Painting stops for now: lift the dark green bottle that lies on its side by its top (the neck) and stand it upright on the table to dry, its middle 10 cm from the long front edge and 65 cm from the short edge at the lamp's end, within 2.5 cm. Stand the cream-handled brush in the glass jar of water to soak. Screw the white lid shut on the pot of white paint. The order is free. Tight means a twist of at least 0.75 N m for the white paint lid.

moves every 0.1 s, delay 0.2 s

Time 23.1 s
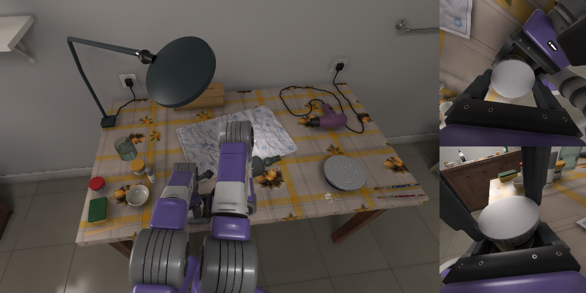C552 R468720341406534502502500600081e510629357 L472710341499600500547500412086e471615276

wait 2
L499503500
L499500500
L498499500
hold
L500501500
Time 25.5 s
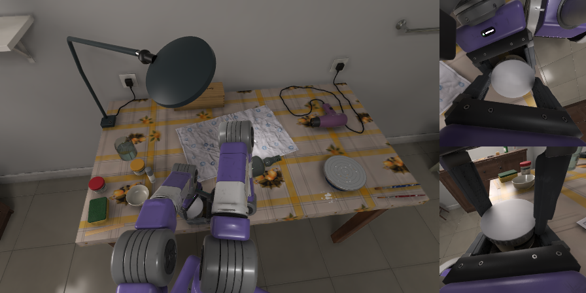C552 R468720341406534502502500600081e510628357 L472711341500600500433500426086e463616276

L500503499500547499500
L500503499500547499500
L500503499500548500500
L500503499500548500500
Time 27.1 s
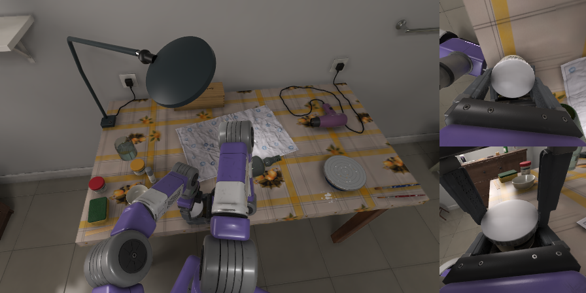C552 R468720341406534502502500600081e510629357 L472712341500600500544500590086e449623276

L499502500500531500500
L500501500500524500500
L500501500500518500500
L500501499499515500500
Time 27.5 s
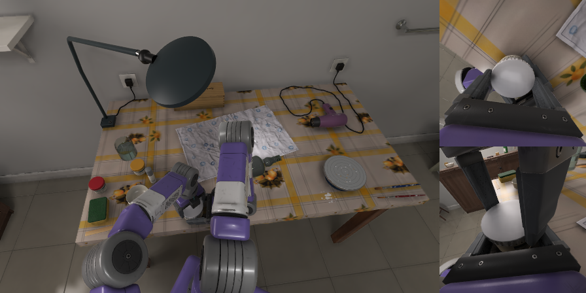C552 R468720341406534502502500600081e510629357 L472712341500600500583500556086e447625276

L500501499500511500500
L500501499500508500500
L500501500500507500500
R500500500500500500500 L500500500500500500500
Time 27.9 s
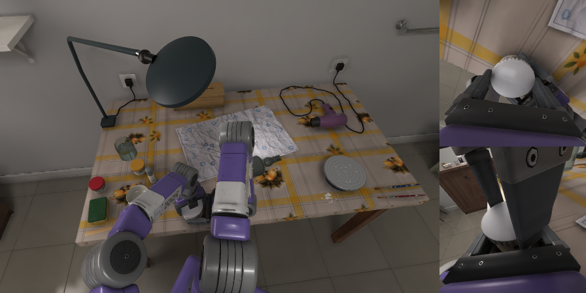C552 R468720341406534505505500600080e511629357 L472712341500600500590500543086e447625276

hold
hold
hold
hold
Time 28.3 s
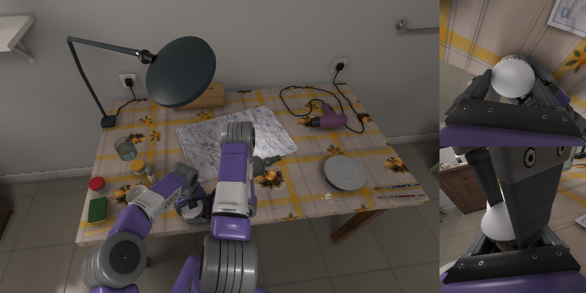C552 R468720341406534505506500600080e511629357 L472712341500600500591500542086e447625276

R500500500500500500514 L500500500500500500510
hold
hold
hold
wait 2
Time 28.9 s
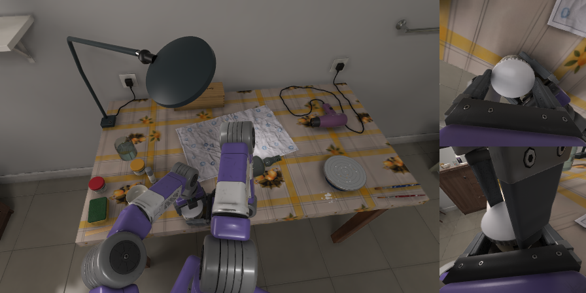C552 R468720341406534505506500600094e511629357 L472712341500600500591500542093e447625276

hold
R504497500 L500496500
R509493500 L500489500
R518486499 L500479500
R528479499 L498469499
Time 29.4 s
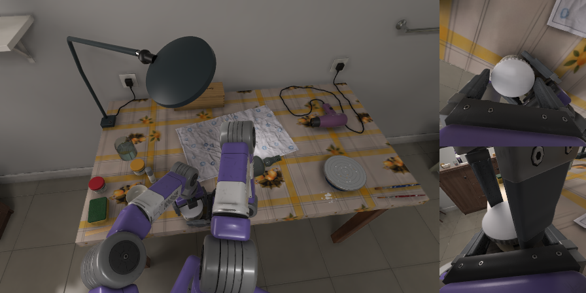C552 R470719341406534505506500600094e512628357 L472710341500600500591500542094e446624275

R531475503 L491469495
R529474510501501499500 L481476489
R524475521502502499500 L469487482
R519476532502503498460 L459497476
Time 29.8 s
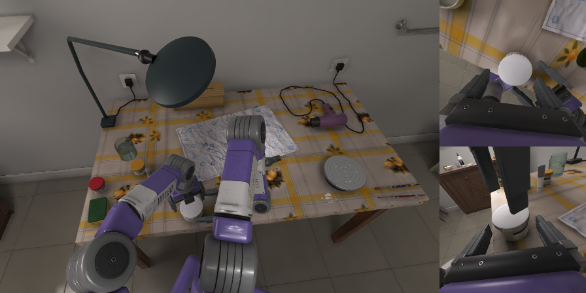C552 R482709343406535506506499600094e517618354 L467698338500600500591500542094e442615272

R514477542503503497460 L455503474
R511477550504504497460 L456504474
R509478555504505497500 L464503479
R508479556505506496460 L476502486
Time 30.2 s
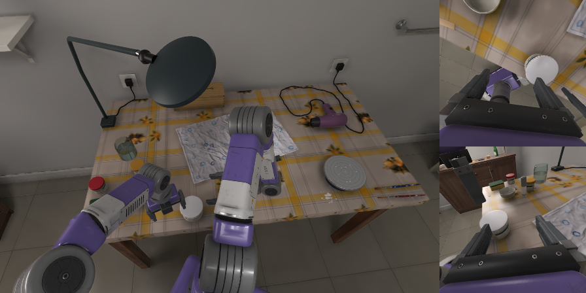C552 R490699360408538512511495599082e518606350 L449698328500600501591499542094e427609263

R509482556504507495460 L488501493
R511486556503508494469
R512492557501510492500 L500500499
R513497557500511491500
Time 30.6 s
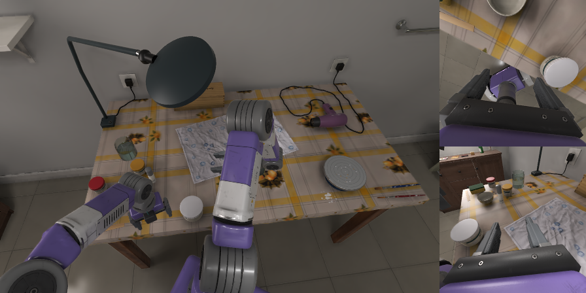C552 R494691384413544523519488597054e516600347 L442698324500600500591500542094e422607259

R514502556499513489500
R516508556498515487500e487507506 L500501501
R518514556497516485500
R519520556496518484500
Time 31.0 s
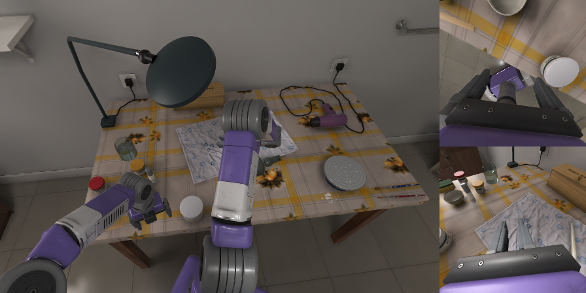C552 R500691409426557536535486593023e512601348 L442698324500600500591500542094e422607259

R520523555495519483500
R521525555494520482500
R522526553494520482500
R522525550494520483500 L500500500
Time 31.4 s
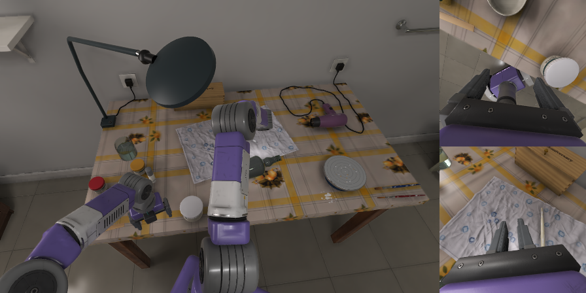C552 R509699433454575547554482582023e506610353 L442698324500600500591500542094e422608259

R518520541496516486500
R511514528498511490500
R507509514499506494500
hold
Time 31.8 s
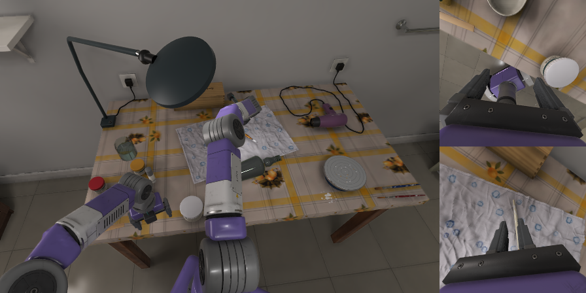C552 R516707450481585549567475569023e501627357 L442698324500600500591500542094e422607259

R501502500500501499500
R500501500
hold
hold
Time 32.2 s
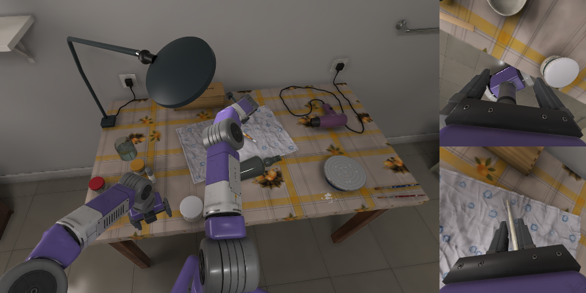C552 R516708451484585549568474568023e501630358 L442698324500600500591500542094e422608259

hold
hold
R498506502
R496514504500499500500
R495522506
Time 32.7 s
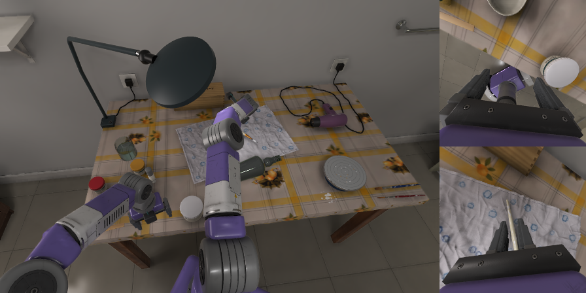C552 R516709452484585549568474568023e501631358 L442698324500600500591500542094e422608259

R495525508
R497522507
R500517506
R501511504
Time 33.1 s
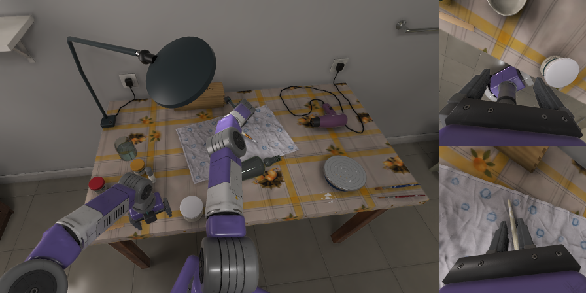C552 R514719454484586549568474569023e504643358 L442698324500600500591500542094e422608259

R501507502
R500505500500500500477
hold
hold
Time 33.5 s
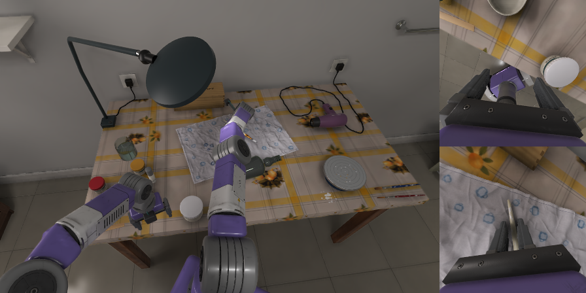C552 R515721456483585549568473569023e508649358 L442698324500600500591500542094e422608260

hold
hold
hold
hold
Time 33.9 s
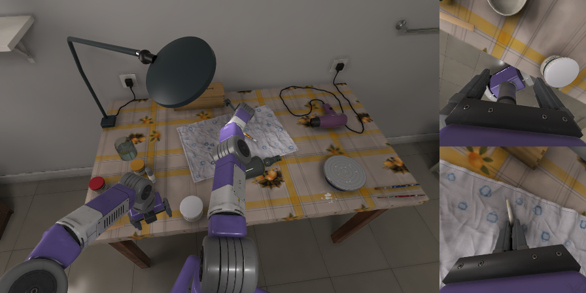C552 R514721456483585549568474569008e508649357 L442698324500600500591500542094e422608259

hold
R501496500
R500487500
R495473500500499501500
R489464498500497503500
R474464495501495507500e484464501
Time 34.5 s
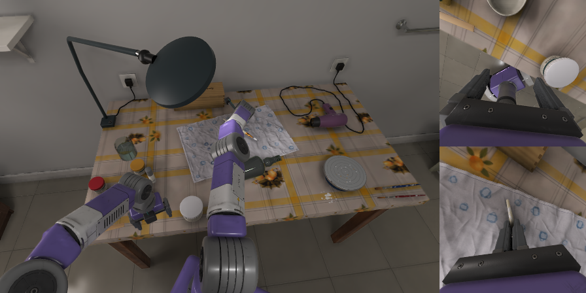C552 R514716455483585549568474569008e505642358 L442698324500600500591500542094e422608259

R460468493502493511500e482465498
R450470492503491513500
R446470491503490515500
R444471490503489516500
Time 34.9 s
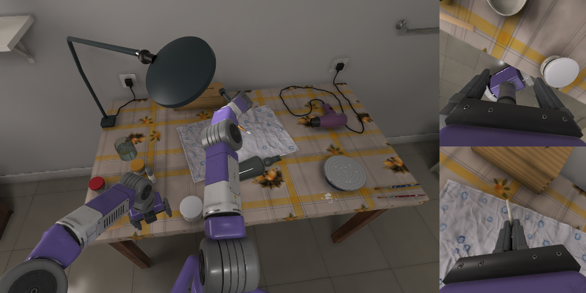C552 R499701453466580549564481575008e499627357 L442698324500600500591500542094e422607259

R445471490503489516500
R445471490503490516500
R446471489503490516500
R445472488503490516500
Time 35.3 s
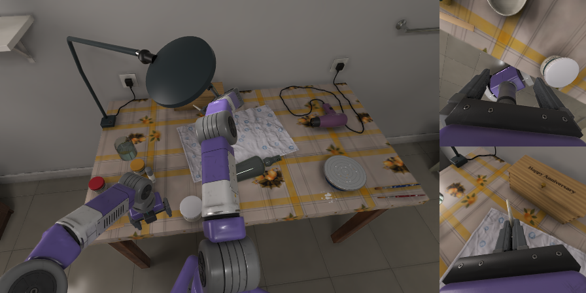C552 R474688449441566546555491583008e496618355 L442698324500600500591500542094e422607259

R446473488503491515500e490494498
R446475487502492515500e488496498
R445477486502493515500e489497498
R446479485502494515500e489498498
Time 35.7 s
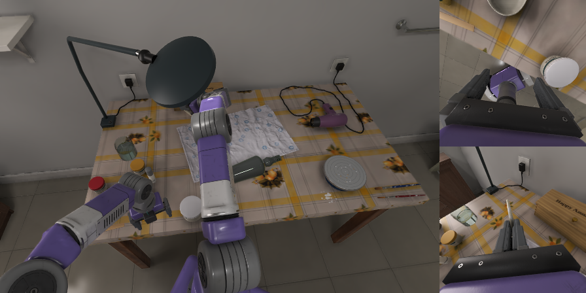C552 R450677444422549539544499590008e492615354 L442698324500600500591500542094e422607259

R446480484501494515500
R445481483501494515500
R445482482501495515500
R446484482501496515500
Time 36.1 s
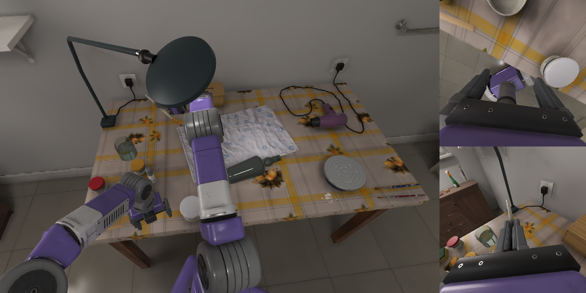C552 R426668437410529532535506593008e487615353 L442698324500600500591500542094e422607259

R446485481500497515500
R446487481500497515500
R446487481500497515500
R449487482500497514500
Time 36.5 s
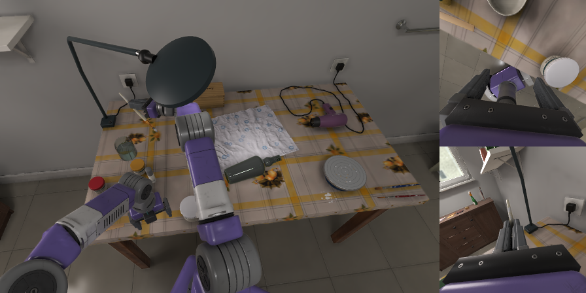C552 R403661429404507527528512595008e480618352 L442698324500600500591500542094e422607259

R453488483500498512500
R466491487500498509500
R479494492500499506500
R491497497500500503500
